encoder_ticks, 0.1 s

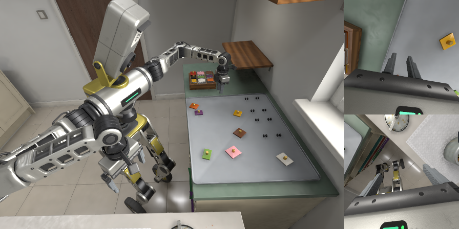R joints 131 65 -106 126 -64 97 -119, 319 -244 243, 0 0 -100, 0 -100 0, 110. L joints 99 100 -100 102 88 -90 48, 306 528 93, -1 0 -100, 71 -70 -1, 29. Torso joints 411. Base. Camera 634 -375 753, -47 57 -67, 82 57 -8
3533,2783,846,3479,1321,3157,689,110,3178,3184,905,3208,3050,1029,2590,29,411,0,0,2048

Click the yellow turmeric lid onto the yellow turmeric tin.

3533,2783,846,3479,1321,3157,689,110,3154,3050,904,3136,3071,1064,2598,31,411,0,0,2048
